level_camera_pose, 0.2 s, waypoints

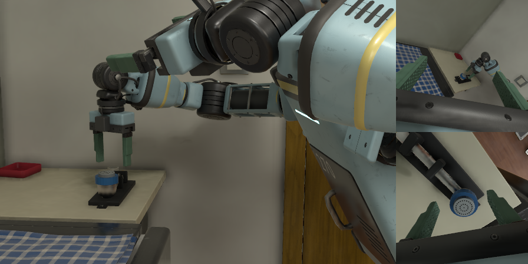R -213 293 1348, 1 100 1, 84 0 -55, 80. L -64 2 741, -64 7 77, 68 -42 60, 110. Base. Camera 1248, 0 16 99, 100 0 0
R447573587501600501584500445080 L484500435436507577568458560110 B500500500

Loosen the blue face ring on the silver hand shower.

B507496517
